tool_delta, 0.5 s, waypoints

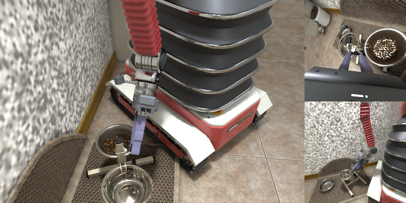R -57 575 449, -19 77 -61, -21 57 79, 31. Camera 819, 0 65 76, 100 1 0

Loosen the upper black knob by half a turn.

R501499500469500489470
